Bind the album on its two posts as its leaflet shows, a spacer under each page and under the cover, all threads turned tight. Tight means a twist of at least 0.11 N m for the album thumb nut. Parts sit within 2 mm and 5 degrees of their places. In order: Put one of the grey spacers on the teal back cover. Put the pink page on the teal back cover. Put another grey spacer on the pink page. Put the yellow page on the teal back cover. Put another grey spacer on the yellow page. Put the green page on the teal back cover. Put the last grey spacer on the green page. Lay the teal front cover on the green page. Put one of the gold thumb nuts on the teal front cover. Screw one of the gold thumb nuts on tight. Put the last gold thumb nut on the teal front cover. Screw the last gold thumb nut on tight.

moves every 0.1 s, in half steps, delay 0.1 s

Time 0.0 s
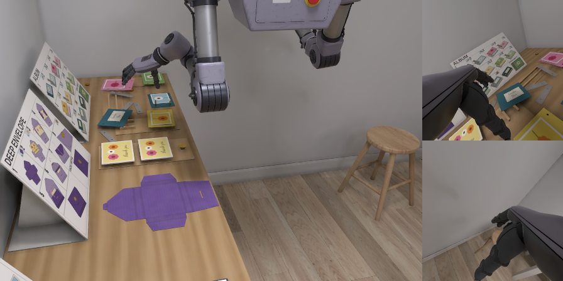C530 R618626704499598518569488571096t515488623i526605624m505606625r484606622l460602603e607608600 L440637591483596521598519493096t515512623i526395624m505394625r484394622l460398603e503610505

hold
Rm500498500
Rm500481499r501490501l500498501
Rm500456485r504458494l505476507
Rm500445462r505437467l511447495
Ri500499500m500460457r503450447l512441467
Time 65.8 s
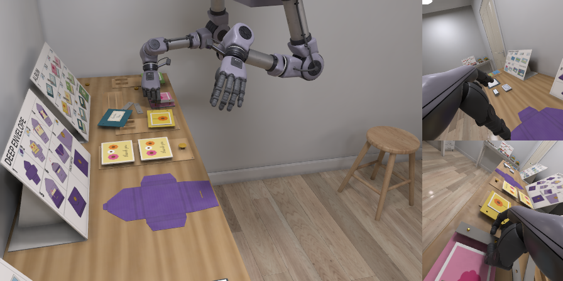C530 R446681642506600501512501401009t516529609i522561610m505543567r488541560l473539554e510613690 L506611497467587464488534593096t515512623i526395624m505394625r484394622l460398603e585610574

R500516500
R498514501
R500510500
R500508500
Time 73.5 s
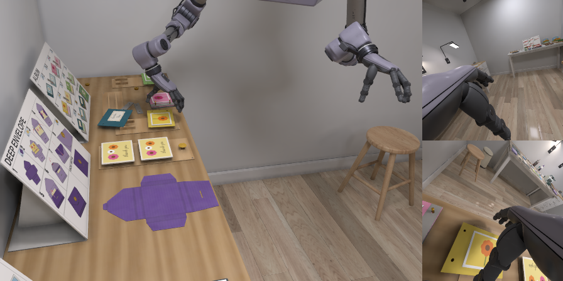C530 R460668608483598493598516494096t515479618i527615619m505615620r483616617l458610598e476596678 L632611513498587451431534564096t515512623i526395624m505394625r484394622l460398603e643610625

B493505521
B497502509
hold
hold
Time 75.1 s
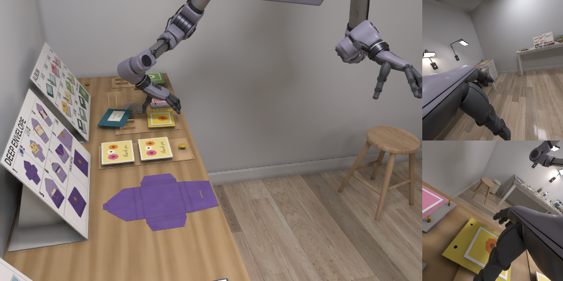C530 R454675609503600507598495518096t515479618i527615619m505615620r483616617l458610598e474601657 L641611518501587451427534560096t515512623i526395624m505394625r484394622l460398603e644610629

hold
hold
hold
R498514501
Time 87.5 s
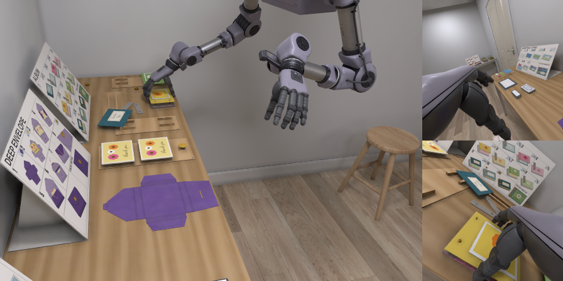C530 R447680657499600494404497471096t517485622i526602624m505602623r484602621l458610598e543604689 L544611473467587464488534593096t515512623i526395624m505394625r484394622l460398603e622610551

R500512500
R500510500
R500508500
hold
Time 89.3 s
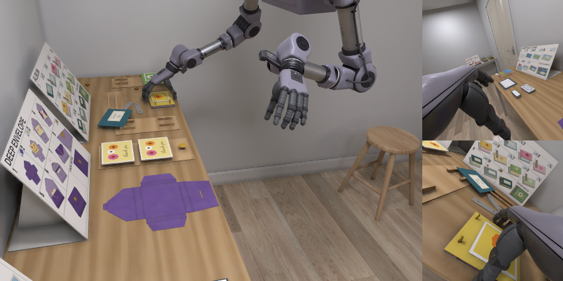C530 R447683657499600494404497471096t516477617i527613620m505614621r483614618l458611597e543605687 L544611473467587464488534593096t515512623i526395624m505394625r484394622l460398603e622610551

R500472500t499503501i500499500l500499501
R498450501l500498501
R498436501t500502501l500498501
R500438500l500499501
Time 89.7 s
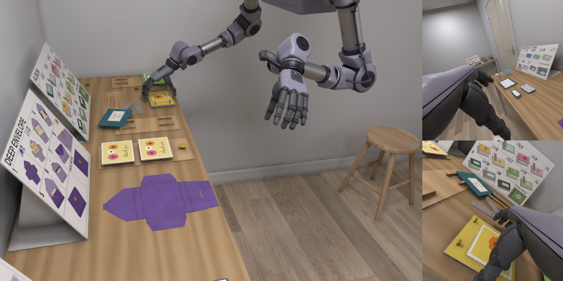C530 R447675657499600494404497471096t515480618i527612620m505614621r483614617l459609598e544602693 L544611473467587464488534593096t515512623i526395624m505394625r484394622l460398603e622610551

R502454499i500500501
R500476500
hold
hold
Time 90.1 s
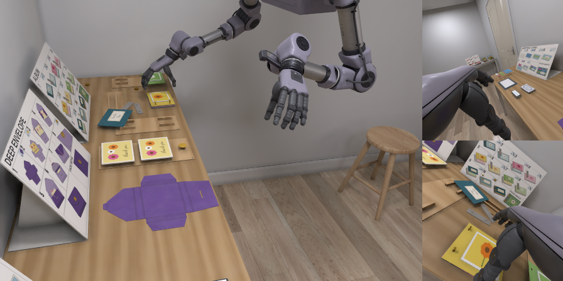C530 R447667657499600494404497471096t515481619i527612621m505614621r483614617l459609599e543599697 L544611473467587464488534593096t515512623i526395624m505394625r484394622l460398603e622610551

hold
Rm500499501
Rt500501501i500498501m500483502r501491502
Rt500504503i500495503m500452491r503464500l505479508
Rt500506504i499494504m500439468r505435478l511445501
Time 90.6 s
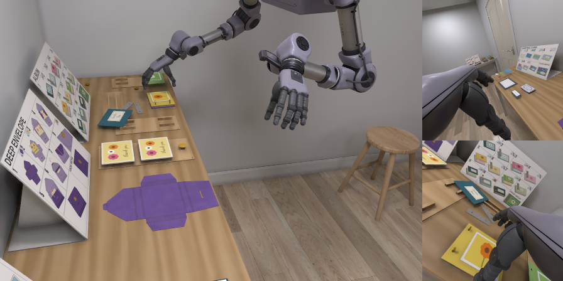C530 R447667657499600494404497471096t515482620i526611622m505591622r485599620l460603602e543599697 L544611473467587464488534593096t515512623i526395624m505394625r484394622l460398603e622610551

Rt500507504i499494503m500454455r504440454l513433472
Rt500504501m500479465r502467455l508456454
Rl502485466
Rt500499500m500498495r500499492l500499487
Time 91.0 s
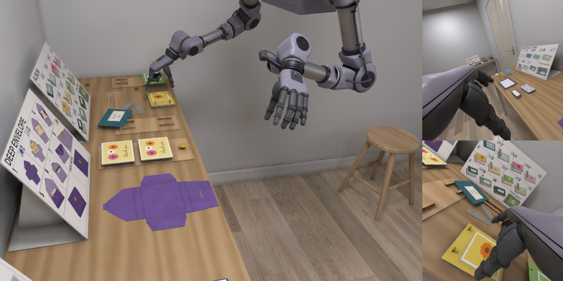C530 R447667657499600494404497471071t515488623i526605625m505544576r489539572l473537565e543599697 L544611473467587464488534593096t515512623i526395624m505394625r484394622l460398603e622610551

Rr500500495l500500495
R500500500500502500500t500506501i500499500m500500499r500501496
R492494496501506504500t500512502i500496501
R479488491503514510500t500512501i500493501
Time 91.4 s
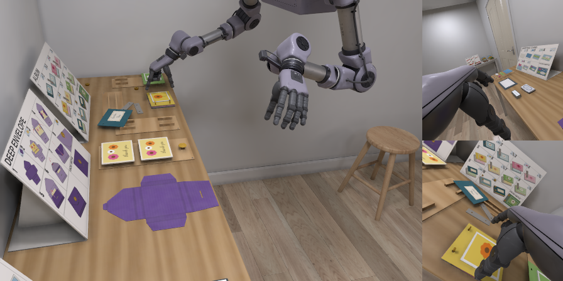C530 R446667657498600494404496472064t515494624i526603625m505544575r489540567l473537560e544599697 L544611473467587464488534593096t515512623i526395624m505394625r484394622l460398603e622610551

R459486480504526519500t500511499i499491501
R443492472503536525500t500510493i499490500
R434498466500542524500t500510488i499490496
R427504466496546518500t500510486i499490492
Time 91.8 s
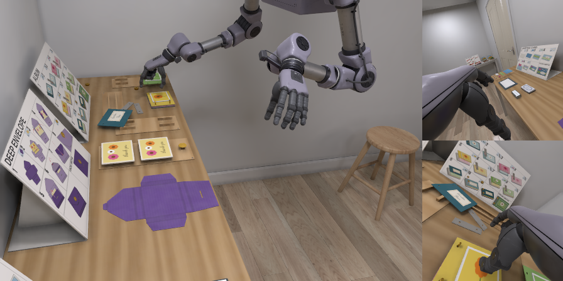C530 R435665652482598497402482495042t516509618i524589625m505544574r489540566l473537560e544608682 L544611473467587464488534593096t515512623i526395624m505394625r484394622l460398603e622610551

R424512465493546507500t500510490i500491488
R421520465492544496500t500510496i500491488
R422532467492542486500t500504499i500491492
R428544470493540480500t500503499i500496496
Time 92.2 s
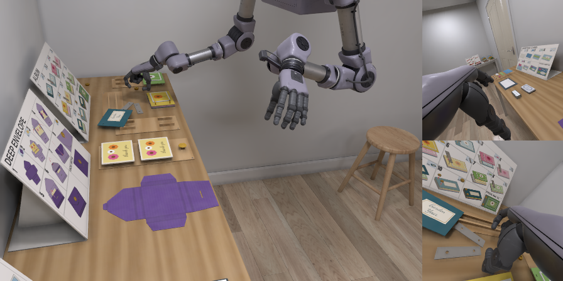C530 R420669645483599498405484526024t516520609i524576611m505544574r489540566l473537560e529614662 L544611473467587464488534593096t515512623i526395624m505394625r484394622l460398603e622610551

R451546479497528482500t500502499i500497499
R476538487500514490500t500501500
R496524498t500503500i500496499m500500499r500500499l500500499
R500510500500502500500t500498500i500499500m500500499
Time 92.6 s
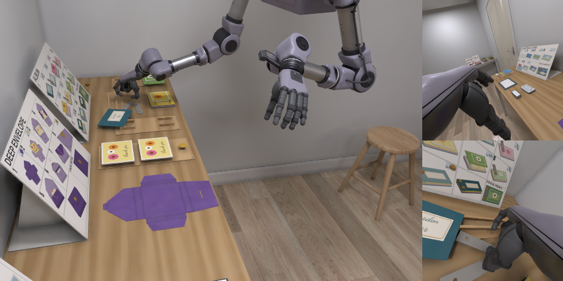C530 R414677642491600498408493539021t516522608i523572609m505544574r489540566l473537560e518613652 L544611473467587464488534593096t515512623i526395624m505394625r484394622l460398603e622610551

Rt500499500i500499500m500499500
Rt500505499i499494499m500500499r500500499l500501499
Rt500501500i500499500m500500501r500500501l500501500
Rr500500501l500500501
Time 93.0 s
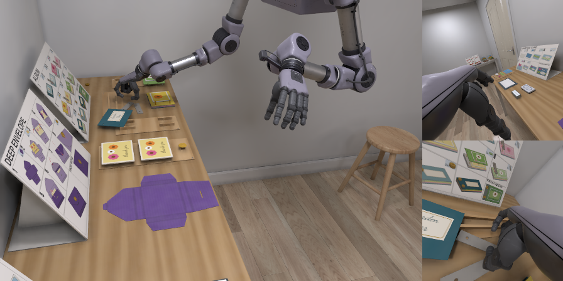C530 R414677642491600498408493539016t516524608i523568609m505543574r489540565l473538559e518613652 L544611473467587464488534593096t515512623i526395624m505394625r484394622l460398603e622610551

Rm500500501
hold
hold
R500508500
R500516500
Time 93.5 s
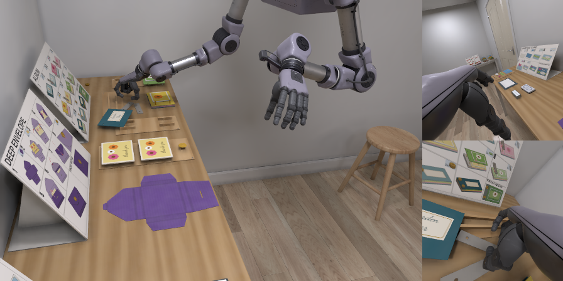C530 R414678642491600498408493539020t516522608i523571609m505543575r489540566l473537560e518613652 L544611473467587464488534593096t515512623i526395624m505394625r484394622l460398603e622610551

R500526500
R500532500
R501532502
R501526502
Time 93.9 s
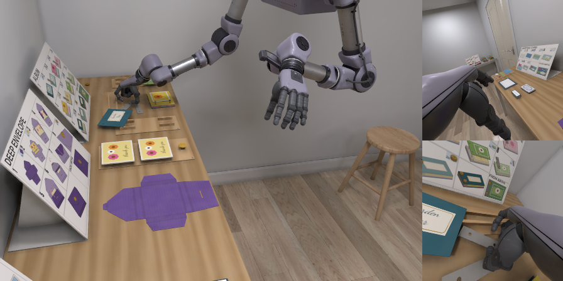C530 R414684642491600498408493539020t516522608i523571609m505543575r489540566l473537560e517613650 L544611473467587464488534593096t515512623i526395624m505394625r484394622l460398603e622610551

R500520500
R500514500
R500508500
R501506502
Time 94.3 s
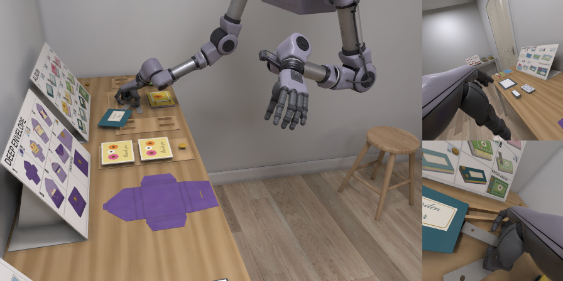C530 R413686642491600498408493539020t516522608i523571609m505543575r489540566l473537560e516613649 L543611473467587464488534593096t515512623i526395624m505394625r484394622l460398603e622610551

hold
Rt500500501
R501506502500500500500t500501501i500499500
Rt500504501i500496501
hold
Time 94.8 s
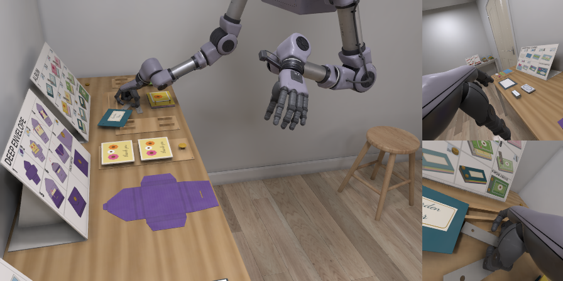C530 R413686642492600497408493539020t515522608i523570609m505543575r489540566l473537560e515613649 L543611473467587464488534593096t515512623i526395624m505394625r484394622l460398603e622610551

Ri499495500
Rt500503500i499495500
Ri500495500
Rt500502500i500495500
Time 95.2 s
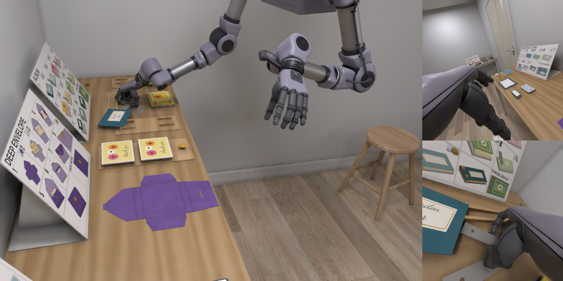C530 R413687642491600497408493539012t516526608i522564609m505543575r489540566l473537560e515613649 L543611473467587464488534593096t515512623i526395624m505394625r484394622l460398603e622610551

Rt500503500i500495500
Rt500499500i500500501
Rt500501499i500498499m500500499r500500499l500500499
Rt500503498i500497498m500500497r500500497l500500497
R504498502
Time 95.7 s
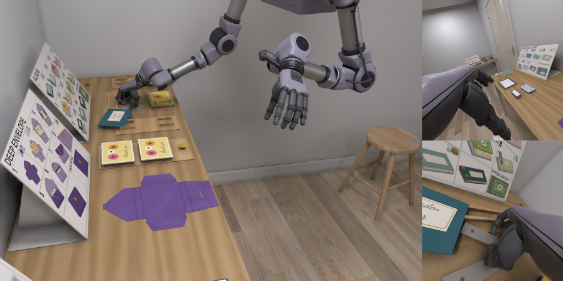C530 R413687642491600498408493539010t516527608i522561609m505543573r489540565l473537559e515613649 L543611473467587464488534593096t515512623i526395624m505394625r484394622l460398603e622610551

R503490500t500504499i499496499m500500497r500500497l500500497
R503480500m500500497r500500497l500500498
R500476500i500495498m500500497r500500497l500500498
R504466502500502500500t501504499m500500497r500500497l500500498
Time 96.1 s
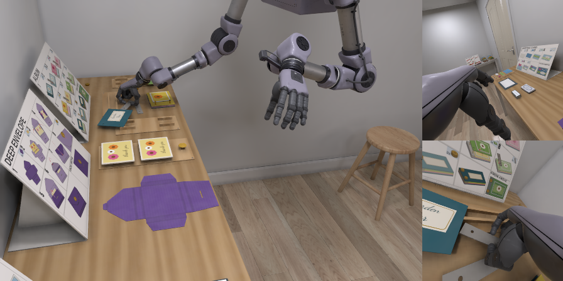C530 R414683642491600498408493539009t515528608i522561610m505544569r489540561l473537555e517613650 L544611473467587464488534593096t515512623i526395624m505394625r484394622l460398603e622610551

R510456503500506503500
R528444505499518513500m500500497r500501498l500501498
R550438509498530521500
R571448511496540525500
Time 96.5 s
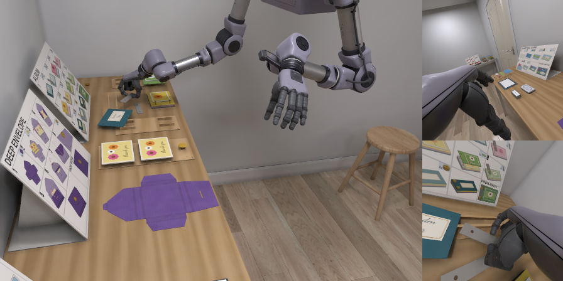C530 R419672644483599498414486550010t515528608i522561609m505544566r488541558l473538553e526615654 L543611473467587464488534593096t515512623i526395624m505394625r484394622l460398603e622610551

R578460513491546526500m500501498r500501499l500501499
R581474514489548523500
R582482515488550514500
R582492515487552502500
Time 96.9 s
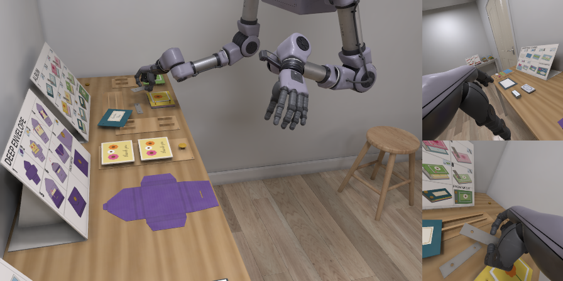C530 R435666647468595500438480576010t515528608i522561609m505545564r488542558l472539552e542616654 L544611473467587464488534593096t515512623i526395624m505394625r484394622l460398603e622610551

R582498515486554490500
R575508516488550479500
R569516515489548471500
R565530513493546466500
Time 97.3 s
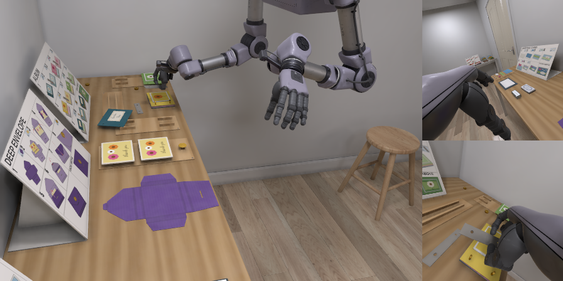C530 R451667650480598501467493594010t515528608i522561609m505545564r488542558l472539552e547616650 L544611473467587464488534593096t515512623i526395624m505394625r484394622l460398603e622610551

R560542512493542463500
R543546509496530471500
R523540505499518481500
R508526501
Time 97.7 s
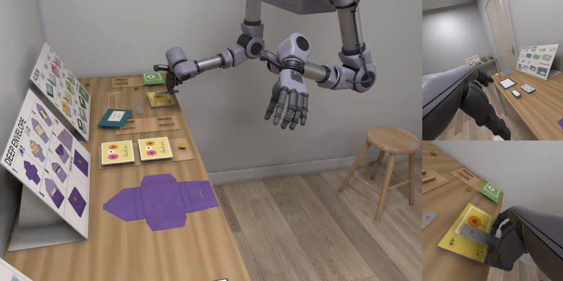C530 R461675652499600500488500599010t515528608i522561609m505545564r488542558l472539552e543616648 L544611473467587464488534593096t515512623i526395624m505394625r484394622l460398603e622610551

R502512499
hold
hold
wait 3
R487504485502498506500
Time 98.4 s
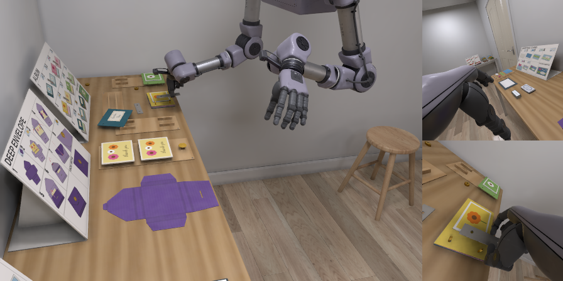C530 R461676652500600500489500599010t515528608i522561609m505545564r488542558l472539552e542616648 L544611473467587464488534593096t515512623i526395624m505394625r484394622l460398603e622610551

R476508470504498512500
R472510464504498512500
R478508472503498510500
R487508485
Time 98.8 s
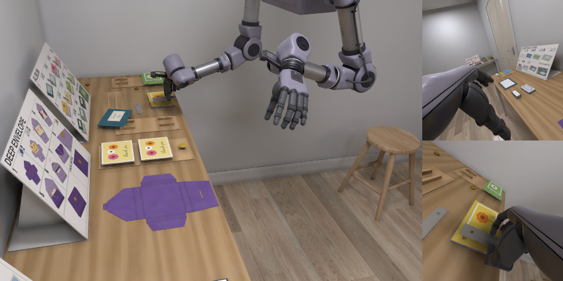C530 R456678646493600503487496599010t515528608i522561609m505545564r488542558l472539552e540616642 L544611473467587464488534593096t515512623i526395624m505394625r484394622l460398603e622610551

R495508493501498504500
R499506498
R501506502
hold
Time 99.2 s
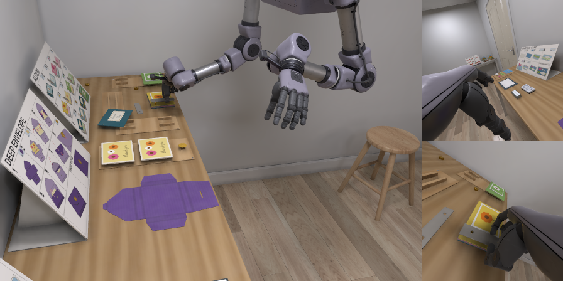C530 R455679645491600503487496599010t515528608i522561609m505545564r488542558l472539552e540616642 L544611473467587464488534593096t515512623i526395624m505394625r484394622l460398603e622610551

R500502500
R500502500
R501504502
R500504500
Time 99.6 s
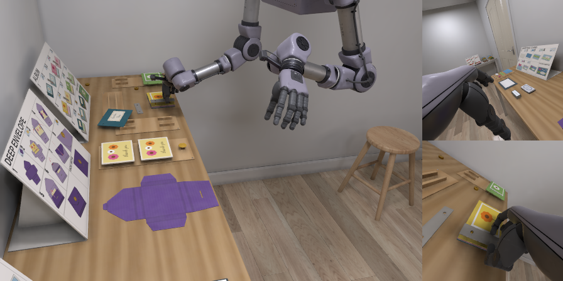C530 R455680646491600503487496599010t515528608i522561609m505545564r488542558l472539552e540616642 L544611473467587464488534593096t515512623i526395624m505394625r484394622l460398603e622610551

R500506500
hold
hold
hold
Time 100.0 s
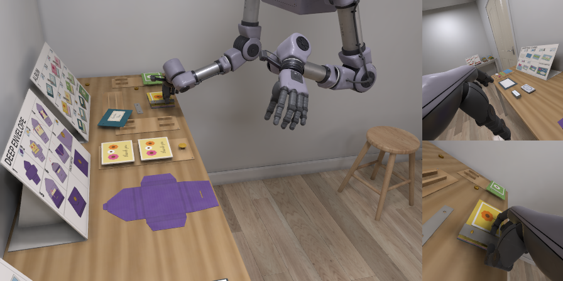C530 R455681645491600503487496599010t515528608i522561609m505545564r488542558l472539552e540616642 L544611473467587464488534593096t515512623i526395624m505394625r484394622l460398603e622610551

R499500498
hold
R502500499
R504502502
R501502502
R497502502
R497500500
